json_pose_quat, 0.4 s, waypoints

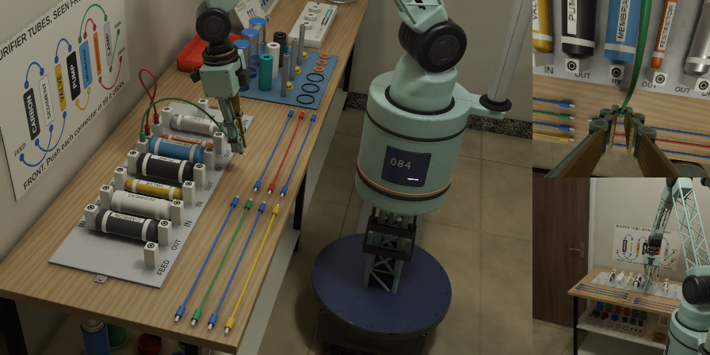R 331 -443 93, 0 21 -98, -100 -1 0, 13. Base. Camera 1765 -29 1075, -79 -18 -59, -26 96 5
{"arm": {"position": [0.331, -0.443, 0.093], "rotation": [0.073, -0.708, 0.699, 0.074], "gripper": 0.013}, "base": [0.000, 0.000, 0.000]}

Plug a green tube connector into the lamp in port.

{"arm": {"position": [0.332, -0.447, 0.107], "rotation": [0.074, -0.708, 0.698, 0.078], "gripper": 0.000}}
